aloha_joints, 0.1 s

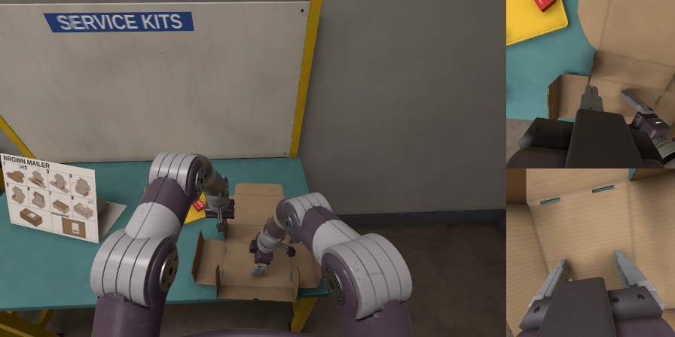R joints -19 48 55 56 44 21 -111, 434 0 18, 1 27 -96, 100 -2 0, 87. L joints -9 48 24 76 -1 28 9, 522 121 123, 7 0 -100, -1 -100 0, 0. Torso joints 791. Base. Camera 21 2 891, 72 1 -70, 2 -100 0
[-0.151, 0.838, 0.414, 1.335, -0.022, 0.482, 0.160, 0.00, -0.331, 0.834, 0.958, 0.980, 0.766, 0.373, -1.943, 0.92, 0.791, 0.000, 0.000, 0.000]

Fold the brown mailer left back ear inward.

[-0.143, 0.959, 0.347, 1.169, -0.051, 0.500, 0.175, 0.05, -0.331, 0.874, 0.964, 0.943, 0.787, 0.369, -1.961, 0.93, 0.790, 0.000, 0.000, 0.000]
